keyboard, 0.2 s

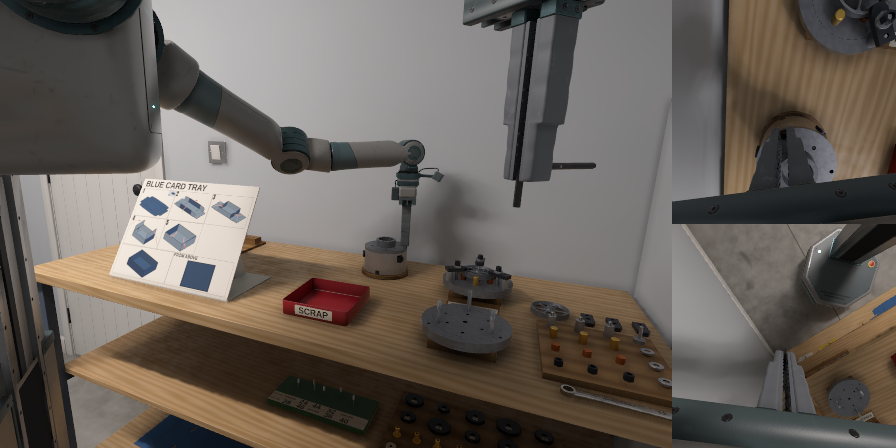R 156 19 317, 0 100 0, -42 0 91, 4. L 208 293 1108, 0 100 0, -16 0 -99, 9. Base. Camera 390, 0 21 98, 100 -1 0

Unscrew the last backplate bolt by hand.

R> x4 L> x9
